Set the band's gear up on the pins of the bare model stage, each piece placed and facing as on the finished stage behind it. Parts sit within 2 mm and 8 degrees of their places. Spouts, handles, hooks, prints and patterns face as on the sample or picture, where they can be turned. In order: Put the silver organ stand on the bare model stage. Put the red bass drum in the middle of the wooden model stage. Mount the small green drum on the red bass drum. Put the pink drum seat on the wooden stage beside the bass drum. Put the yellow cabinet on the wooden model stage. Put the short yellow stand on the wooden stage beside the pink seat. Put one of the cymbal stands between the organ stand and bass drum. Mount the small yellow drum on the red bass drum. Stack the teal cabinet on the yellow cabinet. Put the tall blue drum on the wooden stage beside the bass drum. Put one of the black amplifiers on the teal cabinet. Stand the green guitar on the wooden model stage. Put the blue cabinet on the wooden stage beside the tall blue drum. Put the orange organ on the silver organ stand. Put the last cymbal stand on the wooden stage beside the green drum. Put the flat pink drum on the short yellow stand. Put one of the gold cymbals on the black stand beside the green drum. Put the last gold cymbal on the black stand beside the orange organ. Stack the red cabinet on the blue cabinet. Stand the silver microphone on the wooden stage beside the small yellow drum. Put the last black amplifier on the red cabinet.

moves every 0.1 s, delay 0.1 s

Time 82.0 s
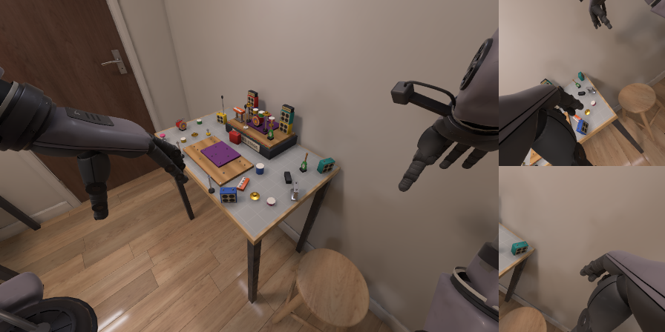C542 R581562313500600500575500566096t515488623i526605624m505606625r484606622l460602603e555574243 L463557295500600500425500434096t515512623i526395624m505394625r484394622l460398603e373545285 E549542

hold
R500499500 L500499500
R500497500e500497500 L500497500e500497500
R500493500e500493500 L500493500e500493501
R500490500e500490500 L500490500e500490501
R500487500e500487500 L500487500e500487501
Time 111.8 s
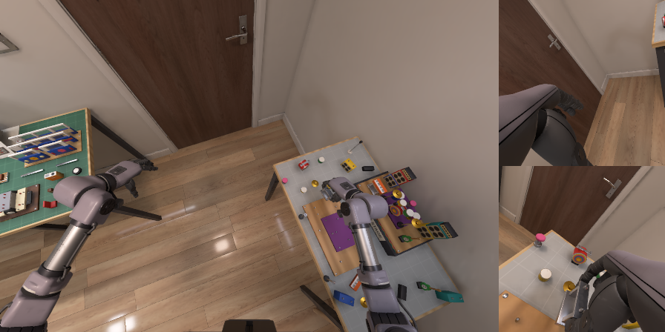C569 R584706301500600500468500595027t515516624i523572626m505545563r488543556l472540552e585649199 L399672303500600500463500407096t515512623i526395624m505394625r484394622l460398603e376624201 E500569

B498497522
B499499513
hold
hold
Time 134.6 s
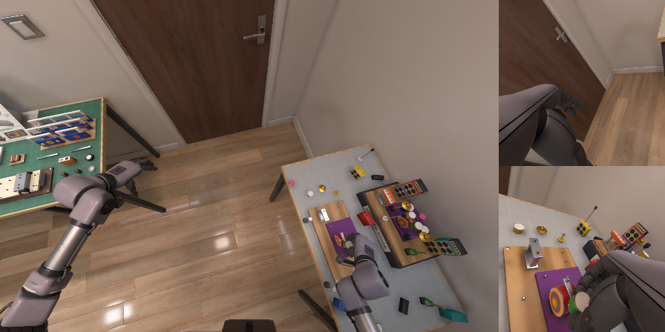C569 R596704241500600500558500582030t514523625i522567626m505568625r488542556l472539551e581626145 L400670299500600500462500408096t515512623i526395624m505394625r484394622l460398603e376623197 E500569

R498490503500499500500t500498500r500499506l500499505
R495482507500497500500i500501500r500499505l500500504
R487484519500492500500r500499504l500500503
R478491531500486500500
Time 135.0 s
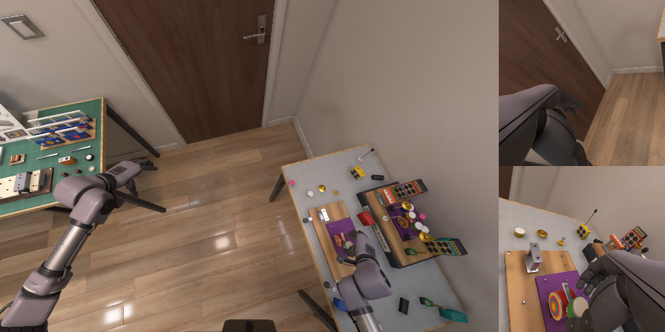C569 R595700243500600500556500583043t514518625i523576625m505576625r489540564l473538557e582625145 L400670299500600500462500408096t515512623i526395624m505394625r484394622l460398603e376623197 E500569

R472499541500482500500r500500501l500500501
R471505542500481500500
R471508543500481500500
R471510542500481500500
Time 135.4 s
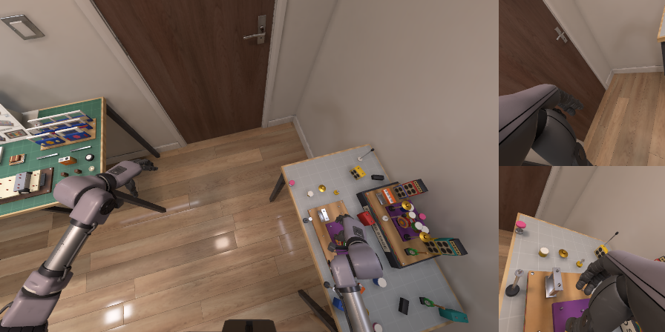C569 R585699258500600500535500594043t514518625i523575626m505576625r489540566l473538559e571638155 L400670299500600500462500408096t515512623i526395624m505394625r484394622l460398603e376623197 E500569

R471510542500481500500
R471510542500481500500
R470510543500481500500
R471509542500481500500
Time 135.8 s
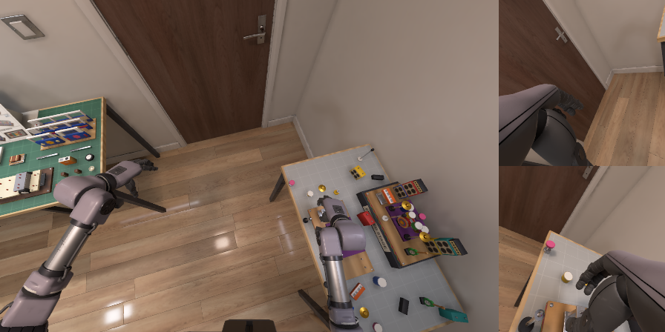C569 R572704277500600500508500600043t514518625i523575626m505576625r489540566l473538559e559648173 L400670299500600500462500408096t515512623i526395624m505394625r484394622l460398603e376623197 E500569

R471509543500481500500
R471510542500481500500
R471510542500481500500
R473509540500482501500
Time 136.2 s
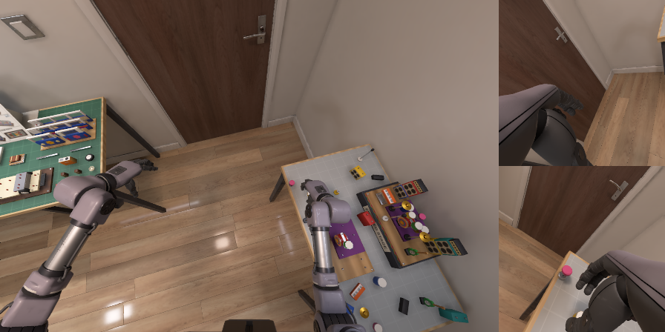C569 R560708295500600500480501598043t514518625i523575626m505576625r489540566l473538559e552653193 L400670299500600500462500408096t515512623i526395624m505394625r484394622l460398603e376623197 E500569

R478506533501486501500
R484505523501490500500
R491503511500494500500
R498501504
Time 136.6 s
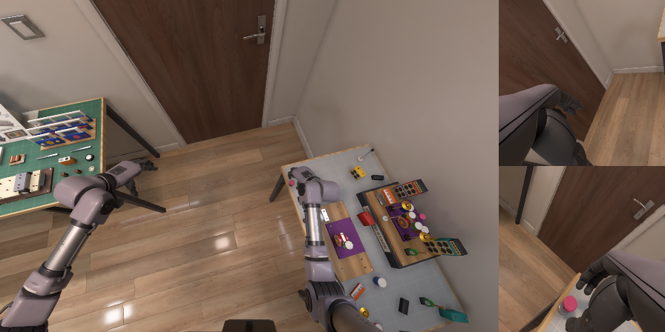C569 R550711309500600500460500592043t514518625i523575626m505576625r489540566l473538559e549654209 L400670299500600500462500408096t515512623i526395624m505394625r484394622l460398603e376623197 E500569

hold
hold
R500509499
R500518499t501502500i500497500m500498500
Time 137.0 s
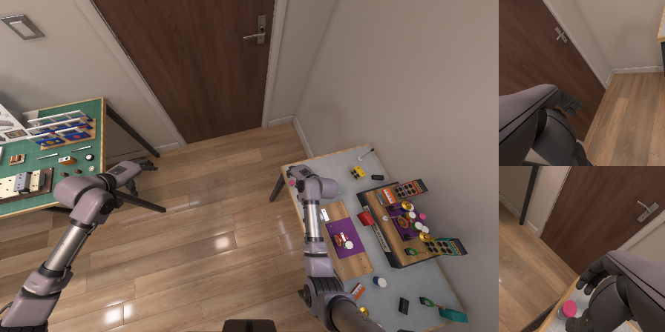C569 R550711310500600500458500591043t514518625i523575626m505576625r489540566l473538559e549653211 L400670299500600500462500408096t515512623i526395624m505394625r484394622l460398603e376623197 E500569

R501518499t501506500i499494500m500495500
R501511500i499494500m500495500
R500506501t500505500i499493500m500495500
R500505500t500505500i499493500m500495500
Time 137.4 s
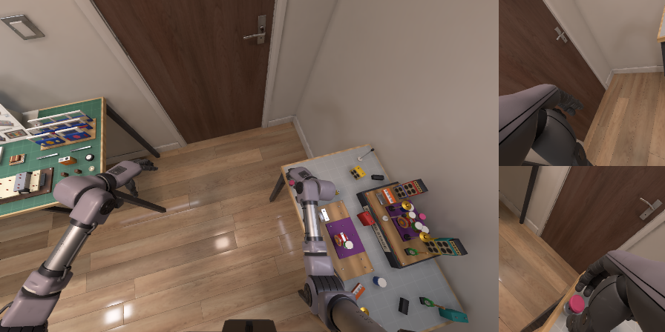C569 R550718310500600500458500591033t515523625i523570626m505571625r489540566l473538559e549653211 L400670299500600500462500408096t515512623i526395624m505394625r484394622l460398603e376623197 E500569

Rt500505500i499493500m500495500
Rt500505500i499493500m500495500
Rt500500499i500498499m500495500
Rm500495500
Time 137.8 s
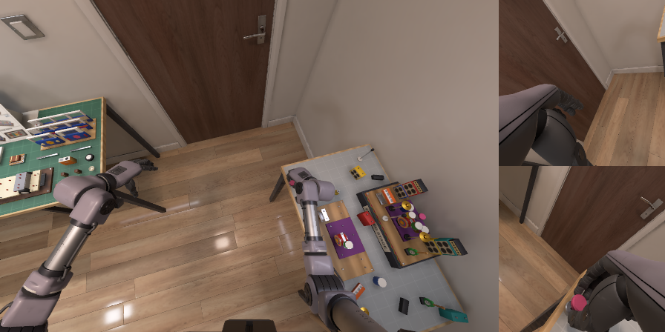C569 R550719310500600500458500591022t515527625i522563626m505565625r489540566l473538559e549653212 L400670299500600500462500408096t515512623i526395624m505394625r484394622l460398603e376623197 E500569

Rm500495500
Rt500501500m500495500
Rt500505499i500498499m500499499
Rt501510498i500496499m500498498r500500498l500500498
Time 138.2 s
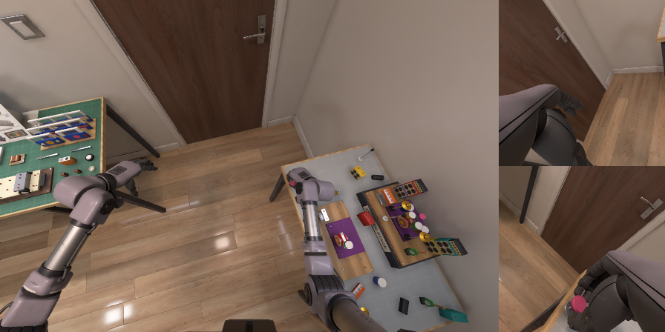C569 R550719310500600500458500591022t515525624i522562625m505560626r489540566l473538559e549653212 L400670299500600500462500408096t515512623i526395624m505394625r484394622l460398603e376623197 E500569

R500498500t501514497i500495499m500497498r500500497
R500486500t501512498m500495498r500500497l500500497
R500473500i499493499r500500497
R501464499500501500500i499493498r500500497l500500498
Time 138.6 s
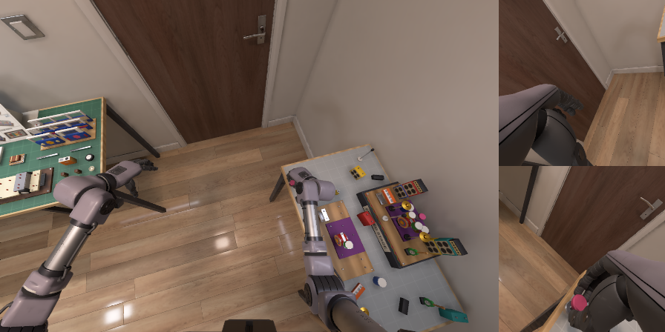C569 R550717310500600500458500591019t515528624i522562625m505561625r489540563l473538557e549653211 L400670299500600500462500408096t515512623i526395624m505394625r484394622l460398603e376623197 E500569

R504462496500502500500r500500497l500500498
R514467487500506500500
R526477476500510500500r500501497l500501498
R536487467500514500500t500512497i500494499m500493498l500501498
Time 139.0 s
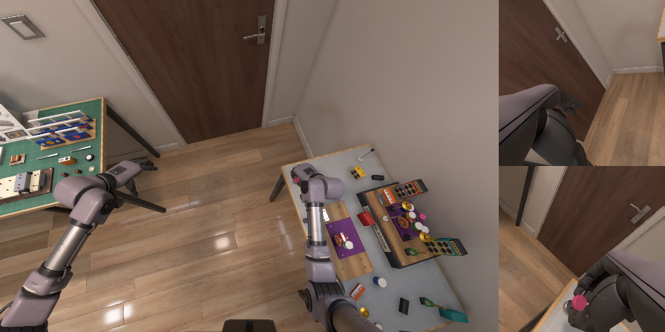C569 R552702308500600500462500592017t515528624i522560625m505561625r489540559l473538555e550654207 L400670299500600500462500408096t515512623i526395624m505394625r484394622l460398603e376623197 E500569

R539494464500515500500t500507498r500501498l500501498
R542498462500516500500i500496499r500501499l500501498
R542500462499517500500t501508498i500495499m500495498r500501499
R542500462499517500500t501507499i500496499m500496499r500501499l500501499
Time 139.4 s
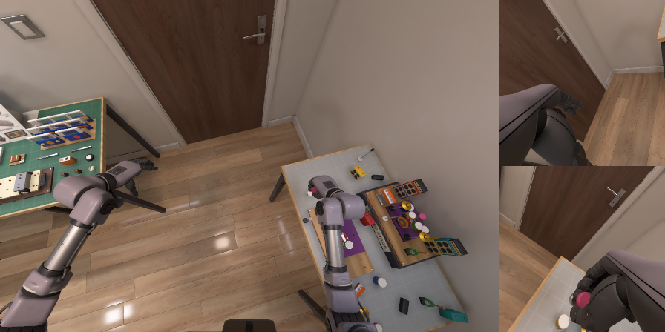C569 R568698293500600501482499598010t515533623i521557625m505558625r488542557l472539552e563652189 L400670299500600500462500408096t515512623i526395624m505394625r484394622l460398603e376623197 E500569

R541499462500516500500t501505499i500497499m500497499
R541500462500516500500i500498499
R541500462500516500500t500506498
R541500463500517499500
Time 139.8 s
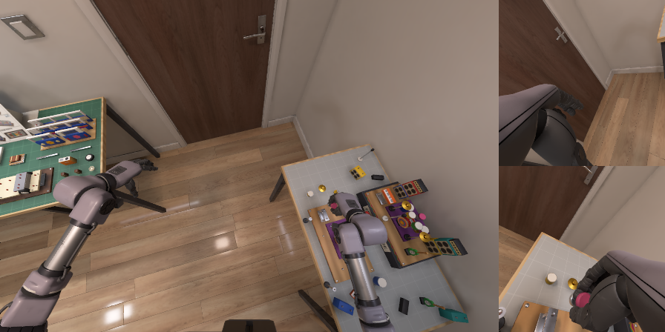C569 R586697276500600500507500600010t515532624i521557625m505557625r488543556l472540551e582642171 L400670299500600500462500408096t515512623i526395624m505394625r484394622l460398603e376623197 E500569

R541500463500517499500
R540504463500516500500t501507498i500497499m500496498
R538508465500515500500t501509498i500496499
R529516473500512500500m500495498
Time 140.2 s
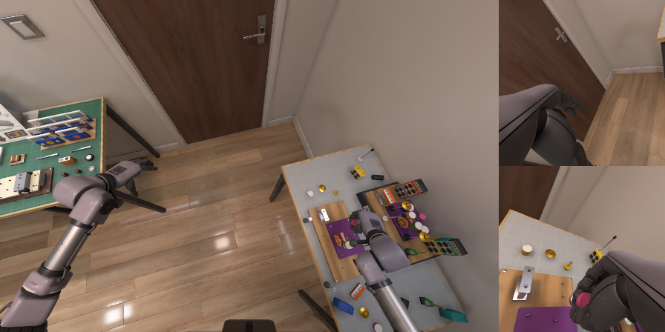C569 R604698260500600500531500595010t515532624i521557624m505557625r488543556l472540551e602624159 L400670299500600500462500408096t515512623i526395624m505394625r484394622l460398603e376623197 E500569

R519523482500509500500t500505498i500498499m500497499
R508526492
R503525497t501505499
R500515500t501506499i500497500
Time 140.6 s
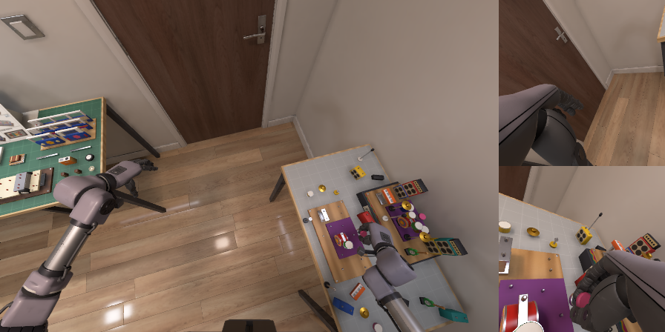C569 R613706251500600500543500590010t515532623i521557624m505557625r488543556l472540551e604621157 L400670299500600500462500408096t515512623i526395624m505394625r484394622l460398603e376623197 E500569

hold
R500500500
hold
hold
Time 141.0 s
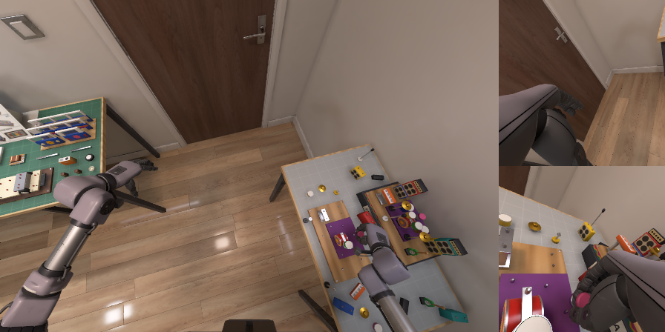C569 R613710251500600500543500590010t516532624i521557625m505557625r488543556l472540551e600624157 L400670299500600500462500408096t515512623i526395624m505394625r484394622l460398603e376623197 E500569

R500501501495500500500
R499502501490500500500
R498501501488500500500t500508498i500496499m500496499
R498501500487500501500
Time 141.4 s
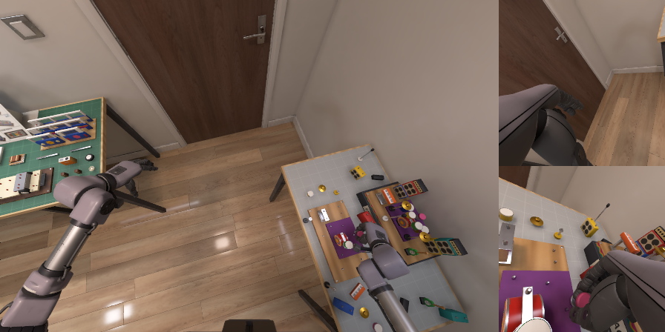C569 R612711251500600491543508590010t516532624i521557625m505557625r488543556l472540551e600626159 L400670299500600500462500408096t515512623i526395624m505394625r484394622l460398603e376623197 E500569

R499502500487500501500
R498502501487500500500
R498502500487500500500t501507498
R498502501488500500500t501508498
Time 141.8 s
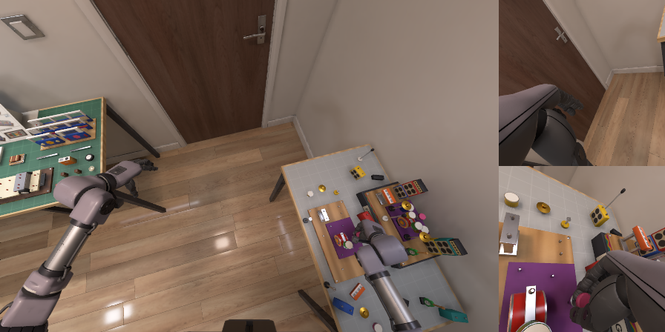C569 R611712250499596472543525587010t515532624i521556625m505557625r488543556l472540551e599630164 L400670299500600500462500408096t515512623i526395624m505394625r484394622l460398603e376623197 E500569

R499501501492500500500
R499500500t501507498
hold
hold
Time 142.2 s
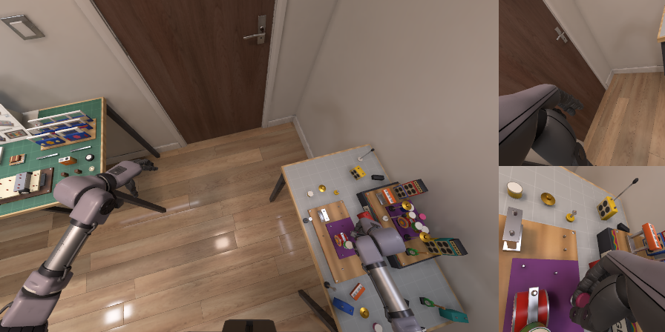C569 R611712250499593463543534584010t515532624i521556625m505557625r488543556l472540551e597634169 L400670299500600500462500408096t515512623i526395624m505394625r484394622l460398603e376623197 E500569

hold
R500500501499500499500
R500501501498500498500
R499502501498500499500
R500503499
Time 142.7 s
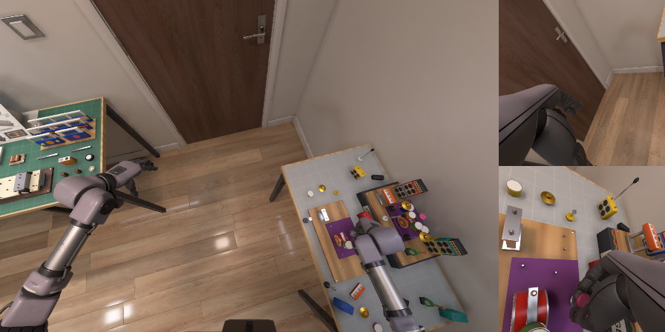C569 R611712250500593462543534584010t515532624i521556625m505557625r488543556l472540551e596635170 L400670299500600500462500408096t515512623i526395624m505394625r484394622l460398603e376623197 E500569

R500503500
R500503500
R500503500
R500504500
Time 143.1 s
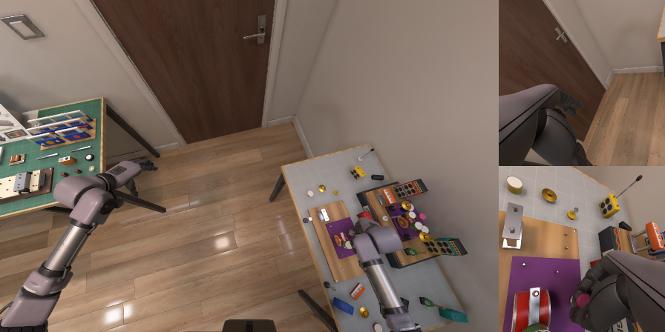C569 R611713250500592461543535583010t515532624i521556625m505557625r488543556l472540551e595636170 L400670299500600500462500408096t515512623i526395624m505394625r484394622l460398603e376623197 E500569

R500504500
R500503500
hold
hold
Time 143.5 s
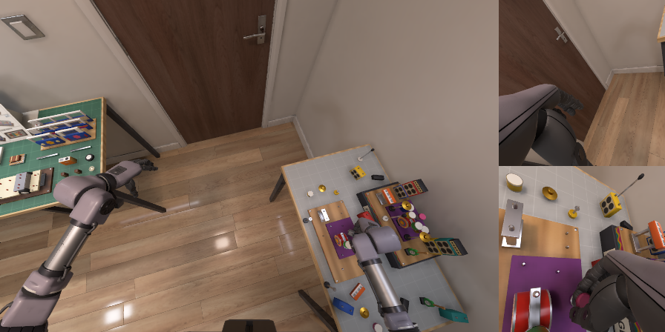C569 R611715250501592461543535583010t515532624i521556625m505557625r488543556l472540551e594637171 L400670299500600500462500408096t515512623i526395624m505394625r484394622l460398603e376623197 E500569

hold
R500501499
R500502500
R500502500
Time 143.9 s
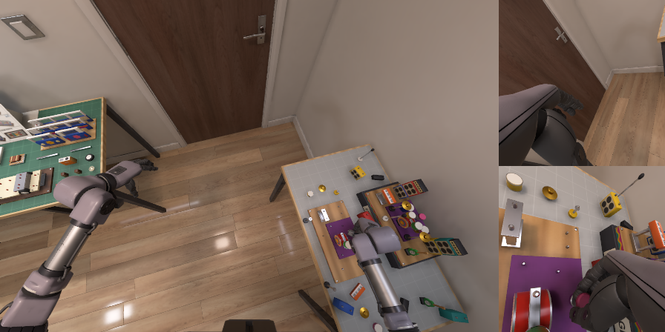C569 R611715250500592461543535583010t515532624i521556625m505557625r488543556l472540551e594637171 L400670299500600500462500408096t515512623i526395624m505394625r484394622l460398603e376623197 E500569

R500502500
R500502499
hold
R500500499t501510498i500497499m500496498
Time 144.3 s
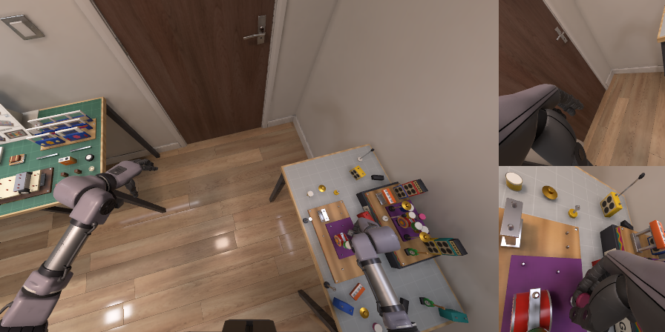C569 R611715250501592461543535583009t515532624i521555625m505556625r488543556l472540551e594637171 L400670299500600500462500408096t515512623i526395624m505394625r484394622l460398603e376623197 E500569

hold
Ri500496498m500495498
Ri500495498
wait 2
Rt500506499i500497499m500497499
Rt500501500i500499500m500499500
Rt500499500i500501500m500501500
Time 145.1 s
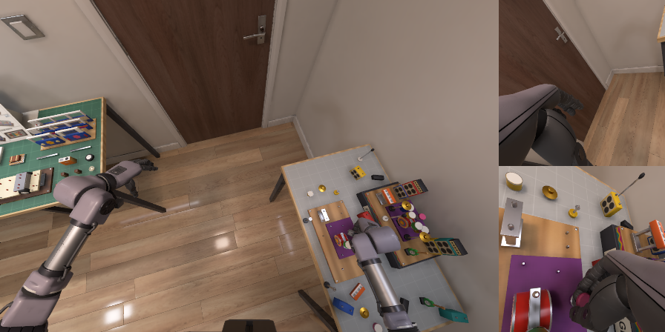C569 R611715250500592461543535583009t515532624i521556625m505556625r488543556l472540551e594637171 L400670299500600500462500408096t515512623i526395624m505394625r484394622l460398603e376623197 E500569

hold
Ri500502500m500501500
Rt500499500i500502500m500501500
Rt500496500i500505500m500505500
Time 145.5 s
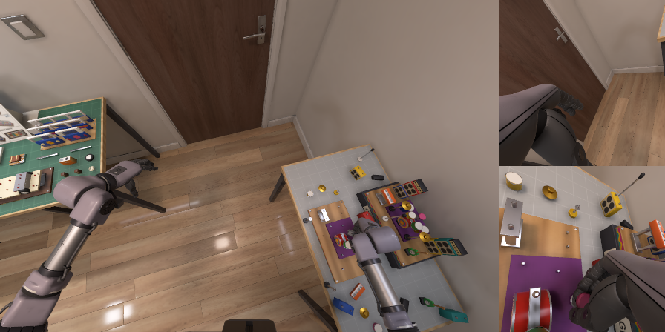C569 R611715250500592461543535583012t515531625i521557625m505558625r488543556l472540551e594637171 L400670299500600500462500408096t515512623i526395624m505394625r484394622l460398603e376623197 E500569

Rt500493500i501512501m500512500r500499504l500499503
Rt500491500i502518501m500515500r500499505l500499504
Rt500491500i502521501m500512500r500499505l500499504
Rt500495500i502520500m500506500r500499505l500499504
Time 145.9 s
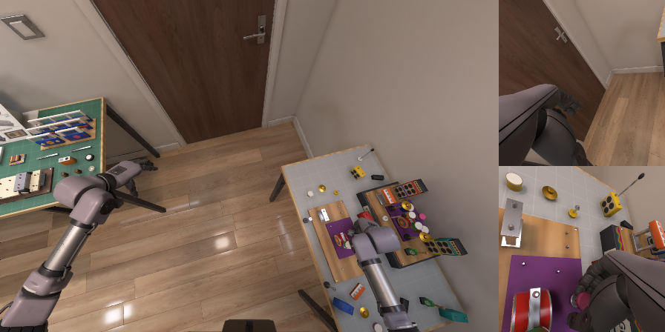C569 R611715250500592461543535583032t515522625i522568625m505571625r488541560l473539554e594637171 L400670299500600500462500408096t515512623i526395624m505394625r484394622l460398603e376623197 E500569

Rt500498500i500504500m500501500r500499505l500499504
Ri500496501l500499503
R499500500i499494501
Rl500500501
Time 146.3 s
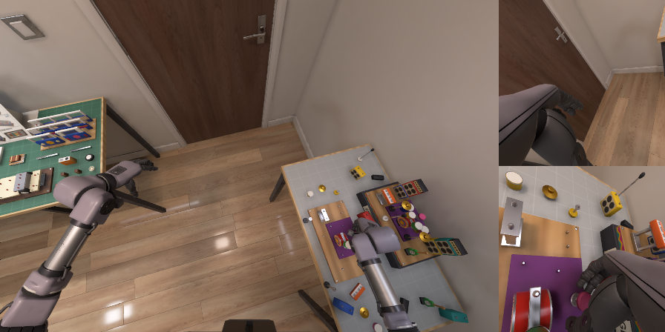C569 R611715250500592461543535583042t515519625i523577625m505574625r489540565l473538559e594637171 L400670299500600500462500408096t515512623i526395624m505394625r484394622l460398603e376623197 E500569

Ri500498500
hold
R501499501
R501499502
R501496504
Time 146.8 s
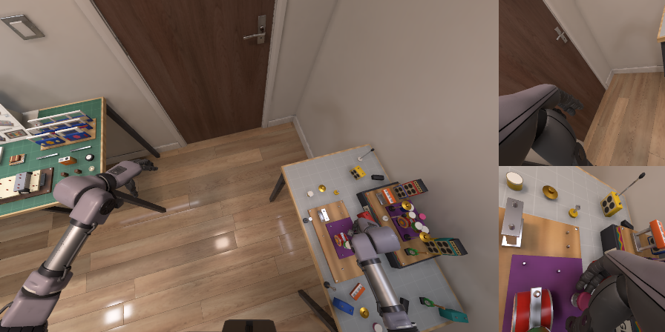C569 R611715250500592461543535583040t515519625i523574626m505574625r489540566l473538559e594637171 L400670299500600500462500408096t515512623i526395624m505394625r484394622l460398603e376623197 E500569

R500493505
R501488506
R500484507
R500485507
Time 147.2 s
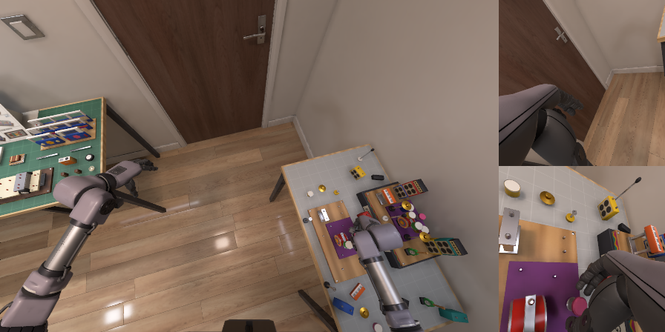C569 R611711252500592461543535583040t515519625i523574626m505574625r489540566l473538559e596636172 L400670299500600500462500408096t515512623i526395624m505394625r484394622l460398603e376623197 E500569

R500492504
hold
hold
R500500500
R502499506501501500500
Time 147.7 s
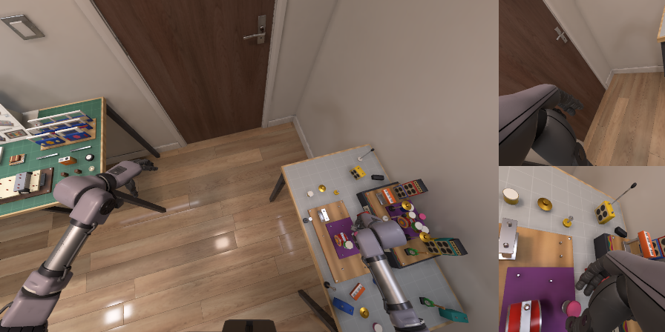C569 R611708254500592461543535583040t515519625i523574626m505574625r489540566l473538559e598635172 L400670299500600500462500408096t515512623i526395624m505394625r484394622l460398603e376623197 E500569

R507497521504505500500
R511495536506509499500
R514493546508512499500
R515493551509514499500
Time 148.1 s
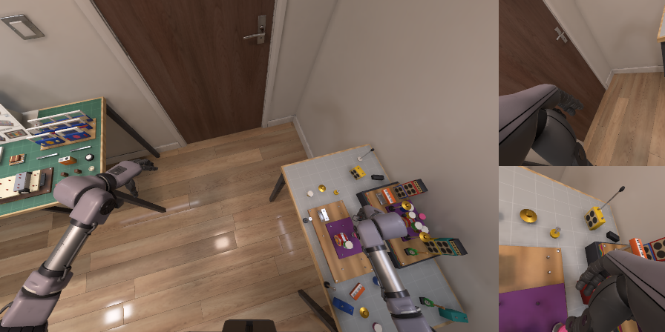C569 R615707265498594467551530581040t515519625i523574626m505574625r489540566l473538559e598638178 L400670299500600500462500408096t515512623i526395624m505394625r484394622l460398603e376623197 E500569

R517492553509514499500
R516493552509514498500
R516493552509514497500
R515493553509514496500
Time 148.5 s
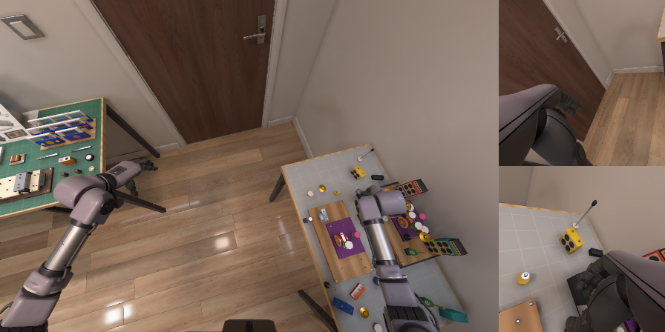C569 R622704287494598480567519572040t515519625i523574626m505574625r489540566l473538559e594643196 L400670299500600500462500408096t515512623i526395624m505394625r484394622l460398603e376623197 E500569

R515492554509514496500
R515495552508514496500
R514500550508514495500
R512505545507512495500
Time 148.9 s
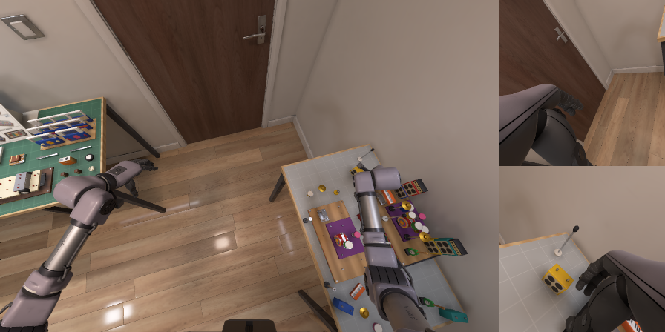C569 R629701310496600493581507558040t515519625i523574626m505574625r489540566l473538559e588645218 L400670299500600500462500408096t515512623i526395624m505394625r484394622l460398603e376623197 E500569

R509512532505508496500
R505514518503505497500
R502510507
hold
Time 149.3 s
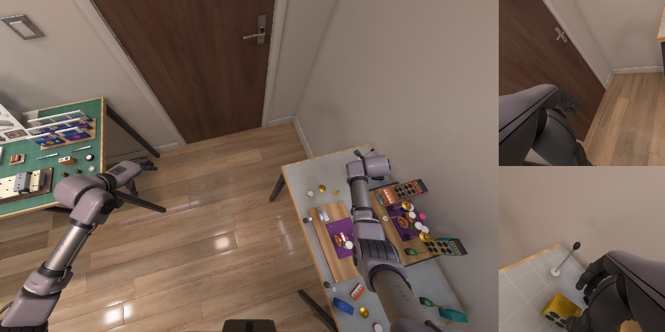C569 R632706322500600499588500548040t515519625i523574626m505574625r489540566l473538559e582642234 L400670299500600500462500408096t515512623i526395624m505394625r484394622l460398603e376623197 E500569

hold
hold
hold
R500514499
